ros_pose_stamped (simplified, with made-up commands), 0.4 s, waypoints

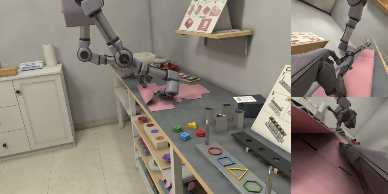R 417 -65 756, 1 34 -94, 2 94 34, 29, tips 56 104 74, 30 142 97, 5 154 102, -20 145 98, -44 119 89. L 351 40 861, 37 -59 -72, -39 60 -69, 24, tips 15 -21 107, 23 -75 110, 5 -44 74, -11 -40 66, -27 -38 59. Base. Camera 49 -1466 1318, 17 93 -33, 98 -21 -8
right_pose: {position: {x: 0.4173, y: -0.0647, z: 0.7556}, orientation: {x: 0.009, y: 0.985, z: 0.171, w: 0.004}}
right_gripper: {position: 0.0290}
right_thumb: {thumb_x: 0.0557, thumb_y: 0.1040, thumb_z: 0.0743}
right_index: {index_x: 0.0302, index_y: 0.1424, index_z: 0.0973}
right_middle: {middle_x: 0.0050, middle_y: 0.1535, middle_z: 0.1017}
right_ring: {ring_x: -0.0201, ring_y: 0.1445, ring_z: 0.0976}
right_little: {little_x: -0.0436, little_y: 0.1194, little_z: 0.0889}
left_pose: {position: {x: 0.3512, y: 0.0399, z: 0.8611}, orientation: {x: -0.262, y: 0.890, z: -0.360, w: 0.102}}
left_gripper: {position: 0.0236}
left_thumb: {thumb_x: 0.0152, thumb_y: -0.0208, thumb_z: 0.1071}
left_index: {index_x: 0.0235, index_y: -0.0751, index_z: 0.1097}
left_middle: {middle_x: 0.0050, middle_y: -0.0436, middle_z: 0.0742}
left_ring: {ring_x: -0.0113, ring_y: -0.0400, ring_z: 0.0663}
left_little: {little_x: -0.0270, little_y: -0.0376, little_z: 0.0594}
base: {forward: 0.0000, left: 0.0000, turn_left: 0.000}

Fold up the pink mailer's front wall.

right_pose: {position: {x: 0.4124, y: -0.0677, z: 0.7484}, orientation: {x: 0.000, y: 0.989, z: 0.147, w: 0.001}}
right_gripper: {position: 0.0143}
right_thumb: {thumb_x: 0.0559, thumb_y: 0.1043, thumb_z: 0.0745}
right_index: {index_x: 0.0292, index_y: 0.1379, index_z: 0.1026}
right_middle: {middle_x: 0.0050, middle_y: 0.1429, middle_z: 0.1123}
right_ring: {ring_x: -0.0202, ring_y: 0.1431, ring_z: 0.0992}
right_little: {little_x: -0.0445, little_y: 0.1228, little_z: 0.0835}
left_pose: {position: {x: 0.3426, y: 0.0376, z: 0.8651}, orientation: {x: -0.253, y: 0.888, z: -0.369, w: 0.105}}
left_gripper: {position: 0.0227}
left_thumb: {thumb_x: 0.0117, thumb_y: -0.0217, thumb_z: 0.1071}
left_index: {index_x: 0.0233, index_y: -0.0751, index_z: 0.1098}
left_ring: {ring_x: -0.0112, ring_y: -0.0400, ring_z: 0.0664}
left_little: {little_x: -0.0270, little_y: -0.0376, little_z: 0.0589}
base: {forward: 0.0004, left: 0.0002, turn_left: -0.001}
